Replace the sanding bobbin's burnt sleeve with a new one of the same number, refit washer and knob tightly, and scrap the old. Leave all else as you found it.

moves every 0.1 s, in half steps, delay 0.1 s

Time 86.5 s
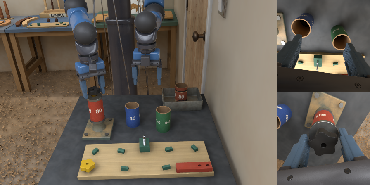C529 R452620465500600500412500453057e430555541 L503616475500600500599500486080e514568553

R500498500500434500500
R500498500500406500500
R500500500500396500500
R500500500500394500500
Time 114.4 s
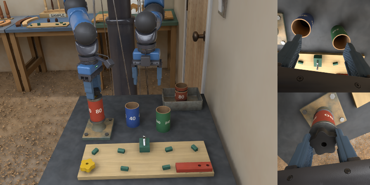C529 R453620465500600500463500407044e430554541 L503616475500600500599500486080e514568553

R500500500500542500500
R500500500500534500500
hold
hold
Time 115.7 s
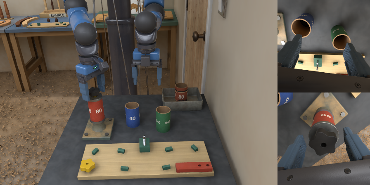C529 R453621465500600500441500419072e430554541 L503616475500600500599500486080e514568553

R484444502
R456438503
R431450503500502500500
R410472505
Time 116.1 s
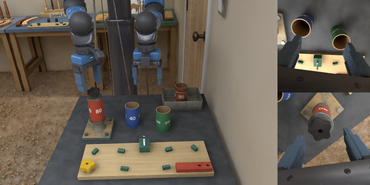C529 R448610465500600500441500419072e428556542 L503616475500600500599500486080e514568553

R400494504
R398508505
R404518505
R410532505501502502500
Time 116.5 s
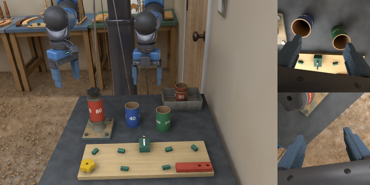C529 R430607466500600500440500420072e418559544 L503616475500600500599500486080e514568553

R427536505
R450532503
R473524501
R489510500
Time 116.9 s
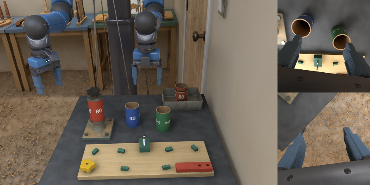C529 R412613467500600500440500420072e412561546 L503616475500600500599500486080e514568553

R498502501
hold
hold
hold
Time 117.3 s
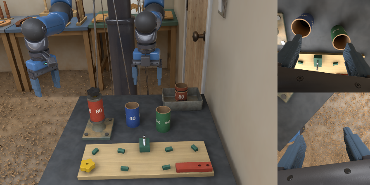C529 R410616467500600500440500420072e411561546 L503616475500600500599500486080e514568553

hold
hold
hold
hold
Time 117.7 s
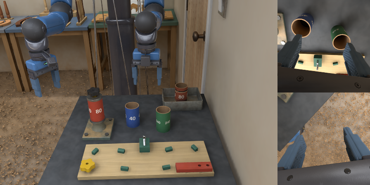C529 R410616467500600500440500420072e411561546 L503616475500600500599500486080e514568553

hold
hold
hold
hold
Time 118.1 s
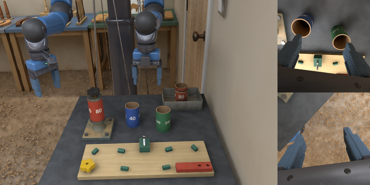C529 R410616467500600500440500420072e411561546 L503616475500600500599500486080e514568553

done
